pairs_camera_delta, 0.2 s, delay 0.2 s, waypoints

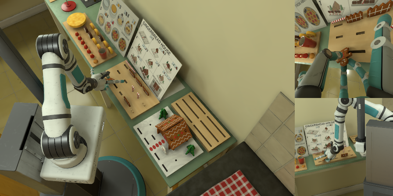R -250 -110 1586, 37 -18 91, -29 91 30, 21, tips 0 -18 146, 110 -36 132, 11 15 146, -11 15 146, -112 -36 129. Base. Camera 1370, -6 -50 -86

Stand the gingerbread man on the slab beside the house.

position x=+0 y=+1 z=+0 rotation rx=-0.1 ry=+0.1 rz=+0.3 grip=-11 thumb thumb_x=+0 thumb_y=+6 thumb_z=+1 index index_x=+3 index_y=-1 index_z=-3 middle middle_x=-4 middle_y=-5 middle_z=+1 ring ring_x=+4 ring_y=-5 ring_z=+1 little little_x=+0 little_y=+0 little_z=-1 | base forward=+1 left=+0 turn_left=+0.0
